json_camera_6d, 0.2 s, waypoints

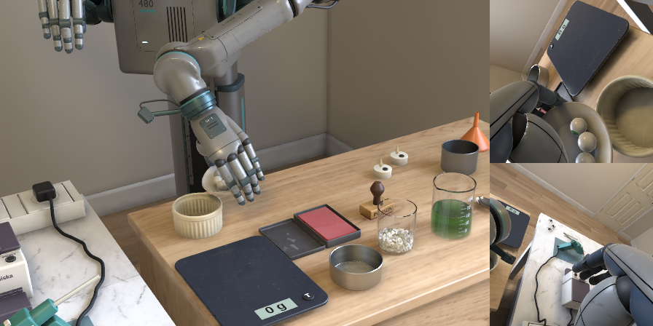R -289 -222 1268, 4 90 44, 11 43 -90, 93, tips 15 -10 122, 21 103 119, 4 105 123, -13 105 119, -28 101 98. L -28 35 1302, 26 73 64, -49 -47 74, 93, tips 15 16 120, 22 -103 119, 4 -101 124, -12 -99 120, -28 -97 101. Camera 680, -4 -90 -44
{"right": {"position": [-0.289, -0.222, 1.268], "rotation": [0.993, -0.084, 0.077, 0.106, 0.432, -0.895], "gripper": 0.093, "thumb": [0.015, -0.010, 0.122], "index": [0.021, 0.103, 0.119], "middle": [0.004, 0.105, 0.123], "ring": [-0.013, 0.105, 0.119], "little": [-0.028, 0.101, 0.098]}, "left": {"position": [-0.028, 0.035, 1.302], "rotation": [-0.835, 0.499, -0.231, -0.485, -0.472, 0.736], "gripper": 0.093, "thumb": [0.015, 0.016, 0.120], "index": [0.022, -0.103, 0.119], "middle": [0.004, -0.101, 0.124], "ring": [-0.012, -0.099, 0.120], "little": [-0.028, -0.097, 0.101]}}

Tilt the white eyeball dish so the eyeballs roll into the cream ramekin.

{"right": {"position": [-0.289, -0.222, 1.268], "rotation": [0.993, -0.084, 0.078, 0.107, 0.432, -0.895], "gripper": 0.093, "thumb": [0.015, -0.010, 0.122], "index": [0.021, 0.103, 0.119], "middle": [0.004, 0.105, 0.123], "ring": [-0.013, 0.105, 0.119], "little": [-0.028, 0.101, 0.098]}, "left": {"position": [-0.029, 0.033, 1.302], "rotation": [-0.797, 0.581, -0.164, -0.497, -0.478, 0.724], "gripper": 0.089, "thumb": [0.012, 0.005, 0.121], "index": [0.020, -0.088, 0.123], "middle": [0.004, -0.099, 0.124], "ring": [-0.011, -0.095, 0.121], "little": [-0.028, -0.097, 0.101]}}
